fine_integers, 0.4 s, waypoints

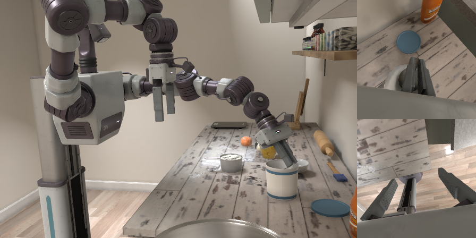R 423 -260 312, 0 0 -100, 0 -100 0, 104. L 779 -115 118, 50 -38 -78, -73 -67 -14, 8. Camera 704 -1182 470, -25 95 -18, 97 25 -5
42293,-26027,31208,-31401,15,18,10400,77856,-11493,11765,25645,-11993,9807,834

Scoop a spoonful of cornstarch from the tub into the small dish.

42318,-25865,31224,-31405,5,18,10400,75880,-13184,12128,24926,-15962,9523,0
